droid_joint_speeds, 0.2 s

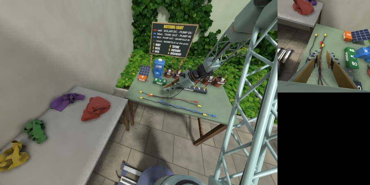R joints 3 44 112 66 46 25, 761 185 152, 5 66 -75, 99 5 11, 26. Torso joints 152. Base. Camera 57 235 782, 65 22 -73, 31 -95 0

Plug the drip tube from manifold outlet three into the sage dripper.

[-0.06, 0.19, 0.12, 0.51, 0.03, 0.11, 0.85, 0.000, 0.000, 0.000, 0.00]
